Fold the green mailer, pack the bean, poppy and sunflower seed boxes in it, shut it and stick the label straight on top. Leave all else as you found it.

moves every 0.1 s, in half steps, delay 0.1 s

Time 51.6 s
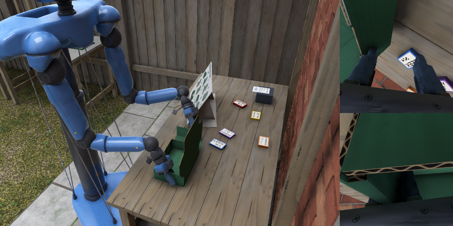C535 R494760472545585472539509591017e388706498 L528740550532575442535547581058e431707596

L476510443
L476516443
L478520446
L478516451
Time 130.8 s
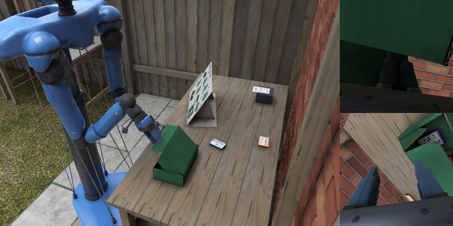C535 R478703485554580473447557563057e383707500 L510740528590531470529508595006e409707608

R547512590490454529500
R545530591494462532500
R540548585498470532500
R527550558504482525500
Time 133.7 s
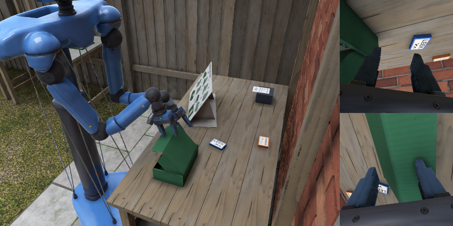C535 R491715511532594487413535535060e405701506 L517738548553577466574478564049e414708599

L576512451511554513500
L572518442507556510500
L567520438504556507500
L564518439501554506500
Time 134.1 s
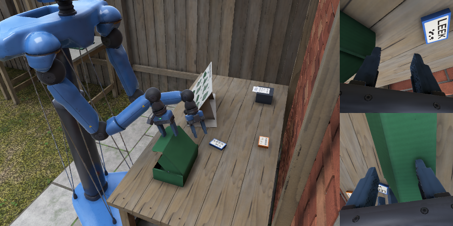C535 R491715511532594487413535535060e405701506 L534741537527586456595484526049e444703589

L548520436500548504500
L523524420499544503500
L493528405501540502500
L468530400500530500500
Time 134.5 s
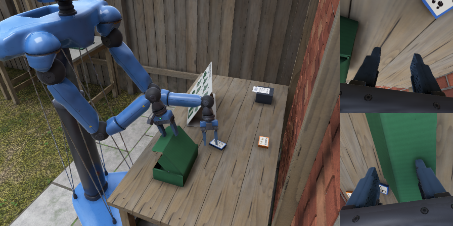C535 R491715511532594487413535535060e405701506 L545746521504586449599488488049e467690579

L449528402497520499500
L437522409497512499500
L438518419500508500500
L453512445
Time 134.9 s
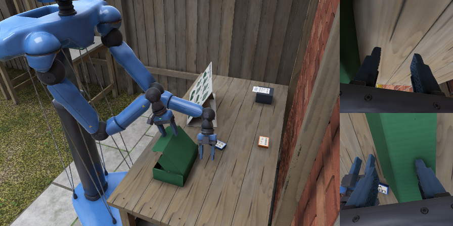C535 R491715511532594487413535535060e405701506 L535751500495586449595488471049e470684568

L471504470
L488502488
hold
hold
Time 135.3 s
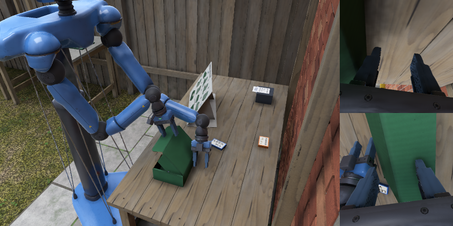C535 R491715511532594487413535535060e405701506 L528753491494586449595488470049e466685565

R493504499 L494500501
R487510500500502500500 L488500499500502500500
R487522502501502502500 L491498500
R494532501502500504500
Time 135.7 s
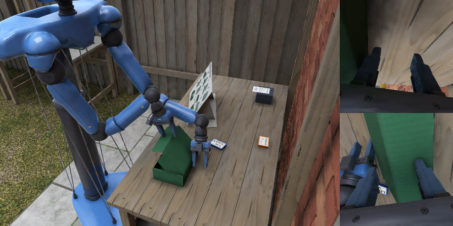C535 R490717511532594487413535535060e403702506 L527753491494586449594488469049e465686565

R499534498
R504534498
R507532496498500496500
R509528496496500493500
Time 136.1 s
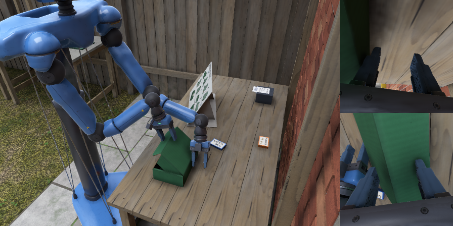C535 R489723511530595488412533536061e401703506 L526753491494586449594488469049e465686565

R509520496495500489500
R509518496494500487500
R509518496496500487500
R507518496496500488500
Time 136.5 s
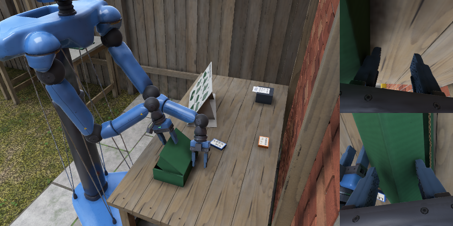C535 R491728510536592485415539535061e397704505 L526753491494586449594488469049e465686565

R502520499494500487500
R496524502492500484500
R495526503494500483500
R495528503495500485497
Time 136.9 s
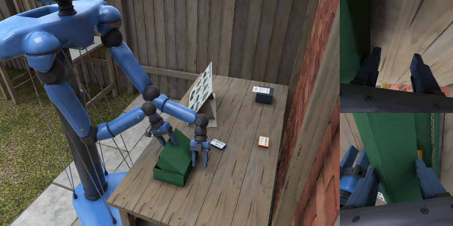C535 R491733510545587481419549533061e390706505 L527753491494586449594488469049e465686565

R495528503495500489508
R495526503497500495500
R495524503504500509500
R495518503510500524500
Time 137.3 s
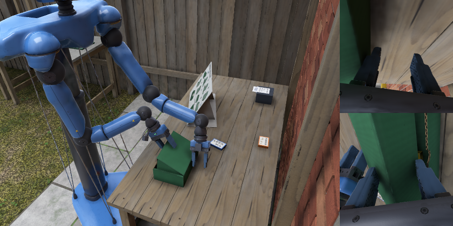C535 R489738510553582478424557531060e383707504 L526753491494586449594488469049e465686565

R495510503512502530500
R493506504513502531490
R491506504513500531500
R488506504513500531500
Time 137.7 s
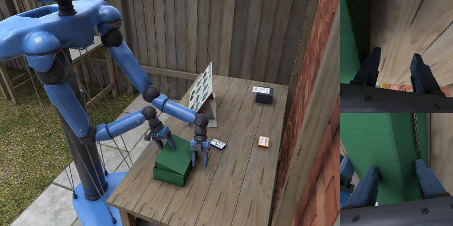C535 R488740511536592485415539535060e391706504 L526753491494586449594488469049e465686565

R487508504512500530500
R487512506512500528507
R489514505509500522500
R493514504505500515500
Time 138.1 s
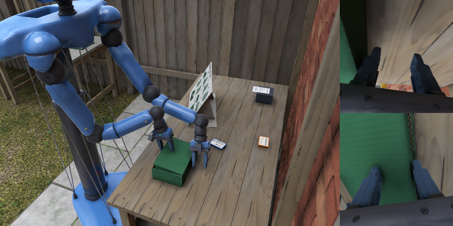C535 R485742512515599494409517537051e399703505 L526753491494586449594488469049e465686565

R496514502504500509500
R498512501504500507500
R498512501
R498510501
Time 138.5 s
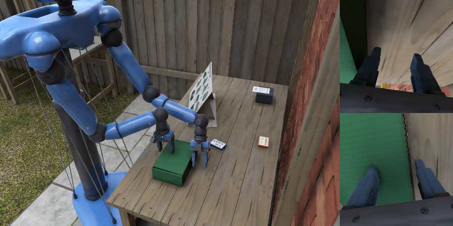C535 R484745513507600497408508538060e402702504 L526753491494586449594488469049e465686565

hold
hold
R498494501
R498486501
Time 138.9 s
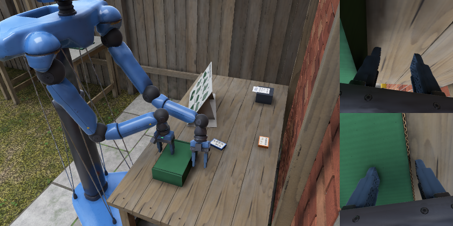C535 R484746513507600497408507538060e402702504 L526753491494586449594488469049e465686565

R500486500
hold
hold
hold
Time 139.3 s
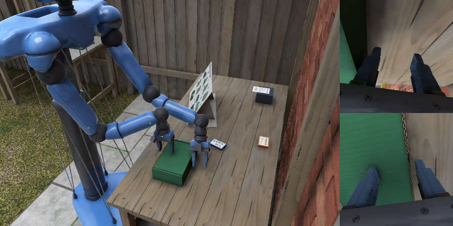C535 R484744513506600497408507538060e403702504 L526753491494586449594488469049e465686565

R502478499 L514486515
R502456495502502499500 L523468533504500498500
R505446478502506495500 L504448545511500495500
R505444462503512492500 L478434551519500493500
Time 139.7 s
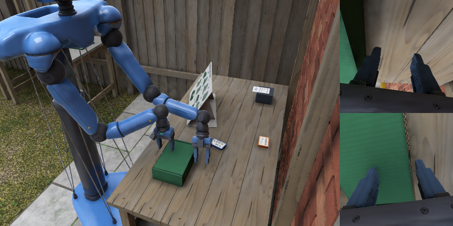C535 R485738511507600498408508539060e404702504 L529748496495587451594488469049e466687567

R506446445504516489500 L461426553522500491500
R507452434505518487500 L454424552524500490500
R506464444505516488500 L461438542521500492500
R505474460503512492500 L472454529515500495500
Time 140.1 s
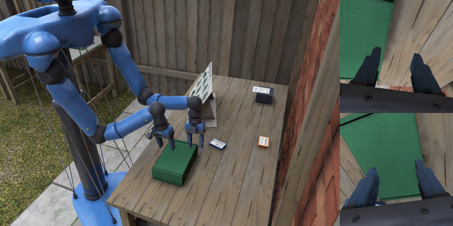C535 R486726499516599500415514550060e404702501 L521732508502594466593486467049e457694571

R505486479500508496500 L487476518510502497500
R504496494
L500500500501500502500
R500500500
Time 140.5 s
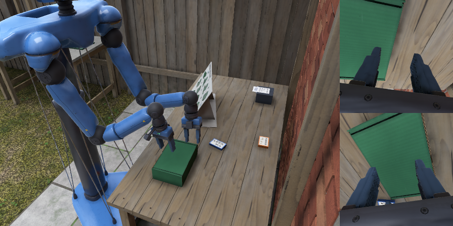C535 R487724495519598500418516554060e404702499 L519728511504596471593486466049e454695572

R497500499 L496498500
R479508504502512499500 L480502514497490499500
R454518507504528498500 L460508531493476499500
R430528512505542497500 L436514552488462499500
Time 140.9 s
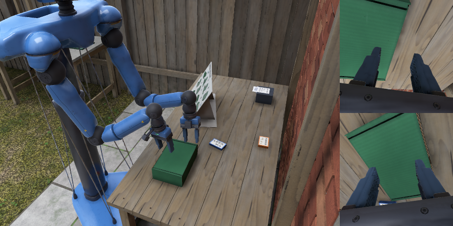C535 R484726495519598499422516560060e402702499 L516729513505595470595486472049e452697573

R411534515508554498500 L419516567487452500500
R403538517510560497500 L413516572485448501500
R402540515510560497500 L413518572485446501500
R404542514508560498500 L415520571487446500500
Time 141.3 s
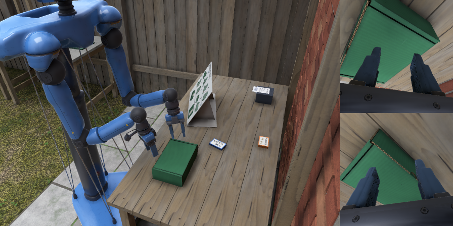C535 R464733499521598497453513587060e382707500 L499732527518592464598485509049e430706588

R405542516508560498500 L415520571487448500500
R404540514510560497500 L415520571484448499500
R404540514510560497500 L416520573484448499500
R405540516508560498500 L415518576487448500500
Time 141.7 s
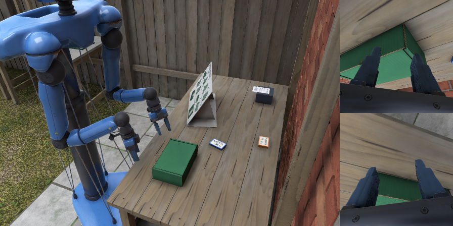C535 R443743502521598494497507600060e357707500 L480736543533587464586488549049e402706609

R407540515508560498500 L416518573487448500500
R428532511508546498500 L424518567487452500500
R454520507506530499500 L435516557487458502500
R470512503503520501500 L441516552489462501500
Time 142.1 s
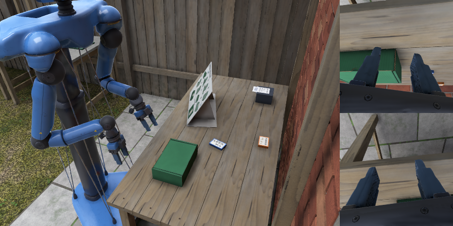C535 R425750505520598492535501594060e337701494 L462740559546584470562494578049e383694633

R486508503500512500500 L449514545491468500500
R496502502 L461510537494474501500
L479504521496484500500
L495502507
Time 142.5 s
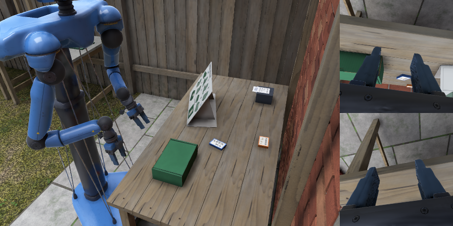C535 R422751505519598491542500591060e334700491 L452742568552582475543500590049e394683656

hold
hold
R500500500
hold
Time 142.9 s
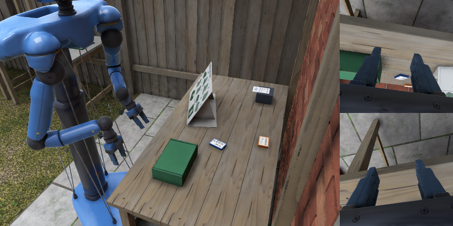C535 R422751505519598491542500591060e334700491 L452743568552582476542500591049e397683658

L500500500
R503500501
hold
hold
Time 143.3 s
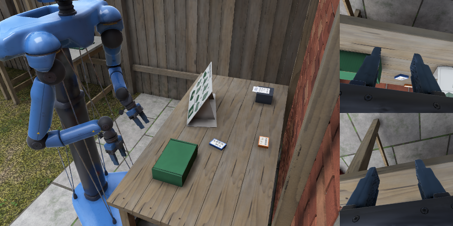C535 R423751505519598491542500591060e334700491 L452743569552582476542500591049e398683658

hold
hold
B500503499
B499506499
B498509498
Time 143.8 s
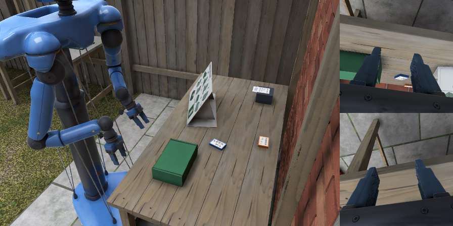C535 R423751506519598491542500591060e334700492 L452743569552582476542500591049e398683659

B498512497
R499500503 B497516496
B497519496
B496521495
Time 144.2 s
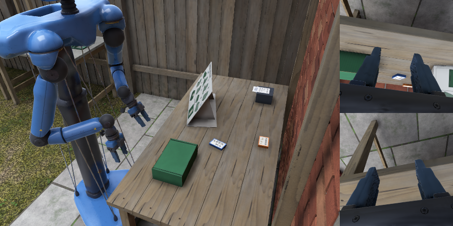C535 R424752511519598491543500590060e335700497 L454743574552582475543500590049e400683664

B496524494
B495527494
B495530493
B495532492
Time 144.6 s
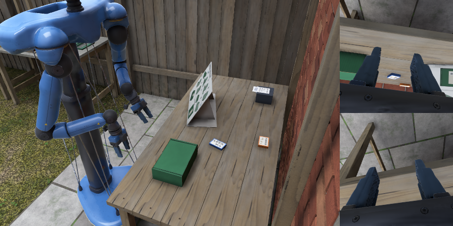C535 R426752521519598490545500589060e337700508 L457743584551582474545500589049e405683674

B494535492
B494537492
B493539491
B493541490
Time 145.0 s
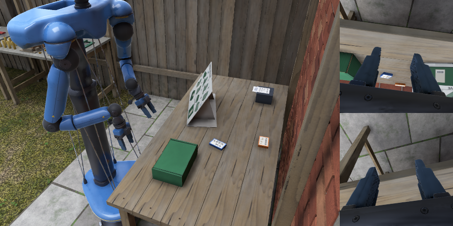C535 R429752536519598490547500588060e340700524 L462743597551582473547500588049e412683688

B493544489
B493546489
B492547489
B492548489
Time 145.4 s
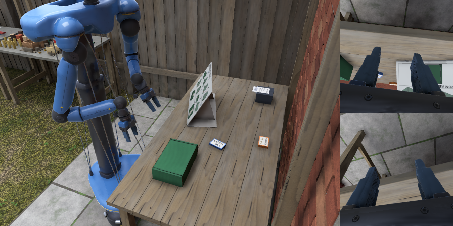C535 R434752553518598489550500587060e344700544 L469743613550582471550500587049e422683706

B492550488
B491551488
B491552488
B491552488
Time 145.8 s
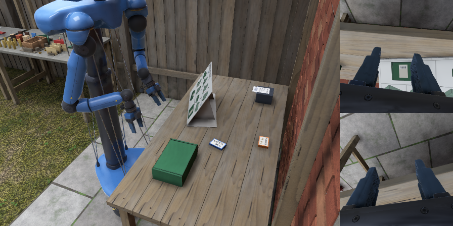C535 R440752573518598488553500585060e350700567 L477743632549582469553500585049e433683725

B492552487
B492553487
B491553488
B491554488
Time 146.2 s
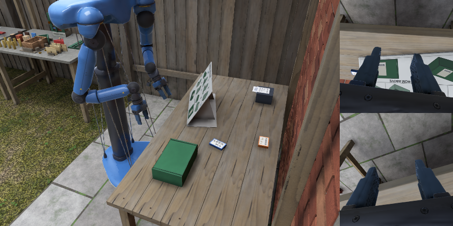C535 R447752593517598488556500583060e357700591 L486743651547582467557500582049e446683746

B491554487
B491553487
B491552488
B492551488
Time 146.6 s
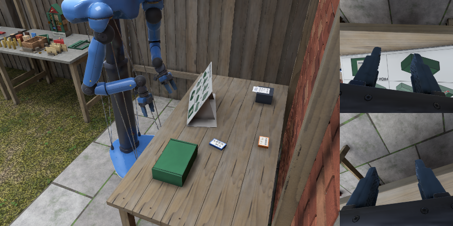C535 R455752614517598487560501580060e365700615 L497743670546582466560500580049e460683766

B492550488
B492550488
B492549489
B492546489
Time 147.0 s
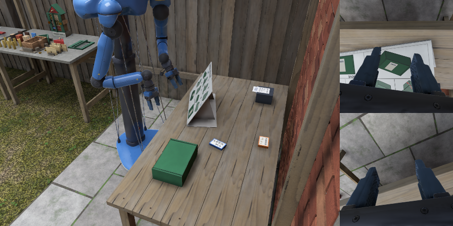C535 R464752633516598486563500578060e373700637 L507743687545582464563500578049e474683785

B492545489
B493543490
B493541491
B493539491
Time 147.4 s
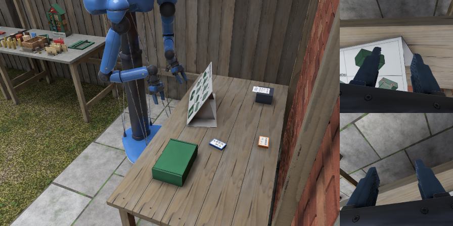C535 R472752649516598486565501576060e382700657 L517743702544582462565500576049e488683802

B494537491
B495534492
B495532492
B495529493
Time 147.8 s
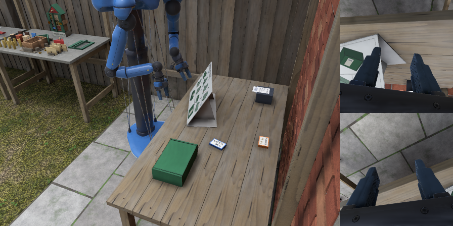C535 R479752663515598485567501574060e389700673 L525743714543582461567500574049e499683815

B495526494
B496524495
B496521495
B497518495
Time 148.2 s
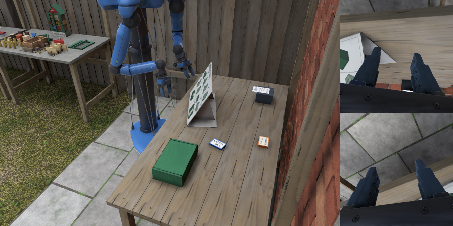C535 R484752672515598485568500573060e395700685 L531743723542582461568500573049e507683824

B497515496
B498512497
B499508498
B499505499
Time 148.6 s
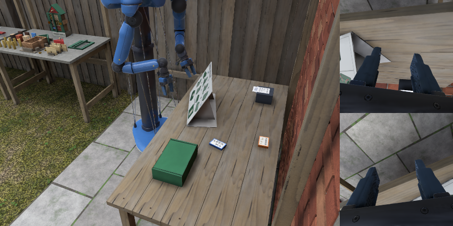C535 R486752677515598485569501572060e398700691 L534743727541582460569500572049e512683829

hold
hold
hold
L523498488505506493500
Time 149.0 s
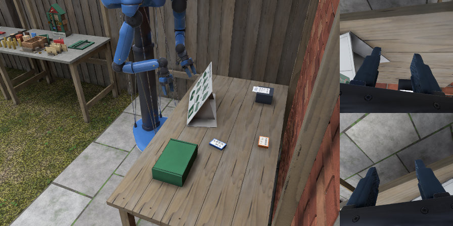C535 R487752677515598485569500572060e398700692 L535743728541582460569500572049e513683830

L548494476510512488500
L568490466513516482500
L583488461518522478500
L597488456521524474500
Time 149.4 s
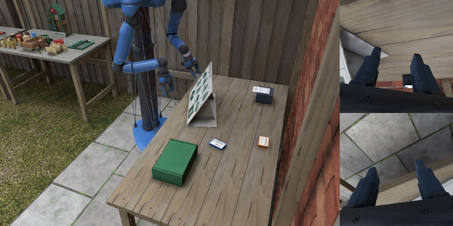C535 R487752677515598485569500572060e398700692 L546741722546580462575487564049e494688822

L606488456522526473500
L613486457524528472500
L615484461525528470500
L613482462525528470500
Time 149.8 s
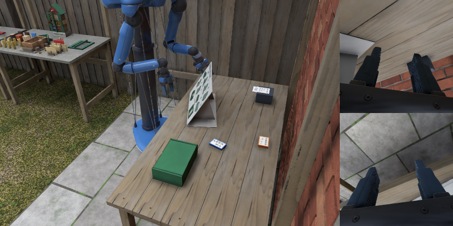C535 R487752677515598485569500572060e398700692 L570738712555576466581461544049e488700798

L610480461526528471500
L609480459526526471500
L607480454526524471500
L605480446527524473500
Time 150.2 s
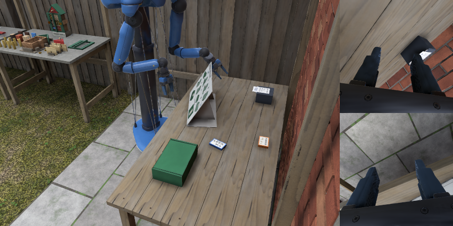C535 R487752677515598485569500572060e398700692 L595734703564569467576437517049e499706779

L599480439527524473500
L597480434527524473500
L593482431525522474500
L579484439522518478500
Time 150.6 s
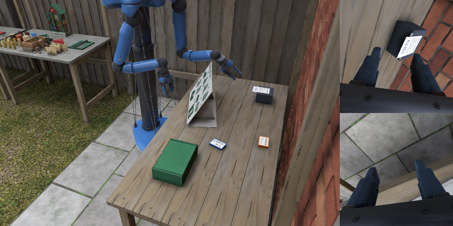C535 R487752677515598485569500572060e398700692 L618730690572562469563423490049e515708763

L550490457514514484500
L523494475507508492500
L506498490503502496500
hold
